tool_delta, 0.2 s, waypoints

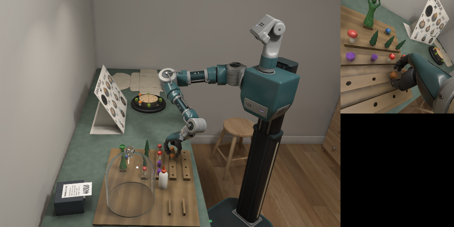R 64 902 1216, 0 100 0, -83 0 56, 32, tips 15 23 124, 24 69 126, 7 71 125, -10 40 66, -21 39 59. Base. Camera 965, 3 49 87, 100 -6 0

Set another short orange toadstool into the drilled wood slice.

R500500510500500500496t500505499i500498499m500498499r500500500l500500500 B500500500
